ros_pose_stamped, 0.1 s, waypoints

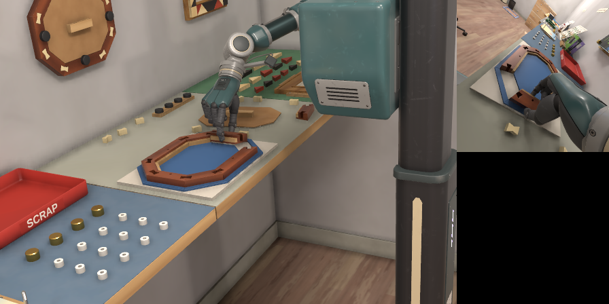R 412 -78 32, -1 11 -99, -2 99 11, 18, tips 15 25 124, 15 70 125, 6 45 63, -10 42 56, -22 42 51. Base. Camera -378 1159 577, 50 -78 -38, -86 -50 -9
pose: {position: {x: 0.4122, y: -0.0785, z: 0.0319}, orientation: {x: 0.009, y: -0.998, z: -0.055, w: 0.006}}
gripper: {position: 0.0181}
thumb: {thumb_x: 0.0151, thumb_y: 0.0247, thumb_z: 0.1240}
index: {index_x: 0.0151, index_y: 0.0705, index_z: 0.1254}
middle: {middle_x: 0.0065, middle_y: 0.0452, middle_z: 0.0628}
ring: {ring_x: -0.0098, ring_y: 0.0420, ring_z: 0.0561}
little: {little_x: -0.0220, little_y: 0.0419, little_z: 0.0508}
base: {forward: 0.0000, left: 0.0000, turn_left: 0.000}

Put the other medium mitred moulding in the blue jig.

pose: {position: {x: 0.4120, y: -0.0781, z: 0.0285}, orientation: {x: 0.008, y: -1.000, z: -0.010, w: 0.004}}
gripper: {position: 0.0029}
thumb: {thumb_x: 0.0160, thumb_y: 0.0375, thumb_z: 0.1211}
index: {index_x: 0.0164, index_y: 0.0558, index_z: 0.1221}
middle: {middle_x: 0.0065, middle_y: 0.0445, middle_z: 0.0625}
ring: {ring_x: -0.0099, ring_y: 0.0418, ring_z: 0.0563}
little: {little_x: -0.0216, little_y: 0.0420, little_z: 0.0506}
base: {forward: -0.0001, left: -0.0001, turn_left: 0.000}
